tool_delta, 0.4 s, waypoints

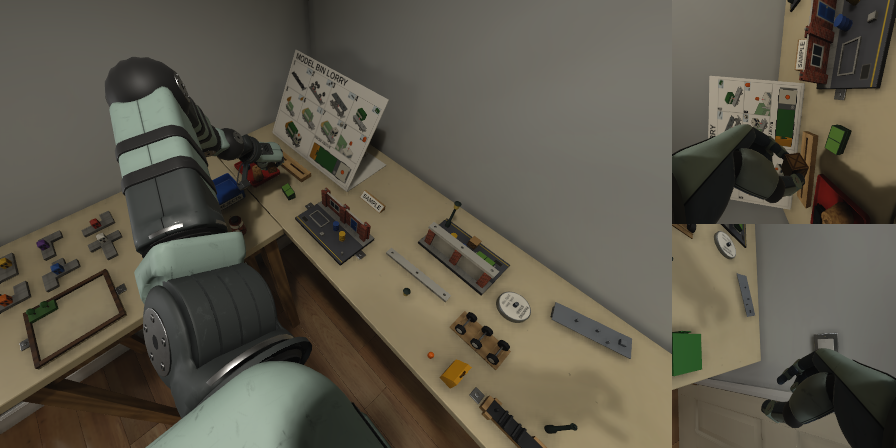R 578 459 -106, 43 88 -19, 42 -1 91, 15, tips 13 20 105, 13 59 105, 5 36 63, -9 34 55. L -187 590 655, -21 88 43, -91 0 -42, 10, tips 13 -23 104, 13 -55 105, 5 -38 53, -8 -36 47. Base. Head 50 53. Camera 1570, 0 80 60, 100 0 0

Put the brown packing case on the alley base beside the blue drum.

R500500499500500500499t500500500i500499500m500500499r500500500 L499499501500500500490t501486496i502513496m500500500r500501500 B493463499 E499500
